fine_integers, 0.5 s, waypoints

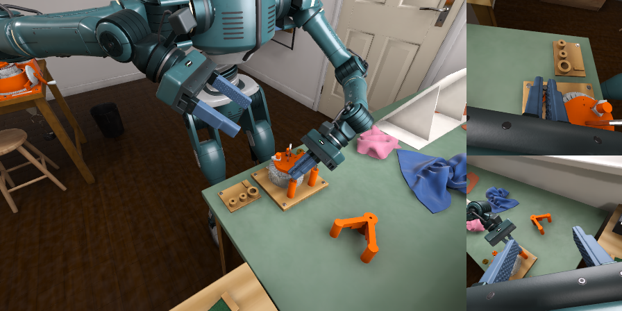R 428 -244 368, 61 57 -55, 68 -73 0, 80. L 417 -57 111, -15 -75 -64, -98 20 0, 6. Base. Camera 716 -427 570, -65 39 -65, 53 85 -3
42775,-24408,36753,-23198,-9125,-12499,7959,41652,-5700,11092,15050,-18331,7008,644,0,0,0

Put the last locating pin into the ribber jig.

42782,-24402,36749,-23199,-9125,-12498,7959,41653,-5702,9832,15044,-18334,7009,44,-7,-5,0
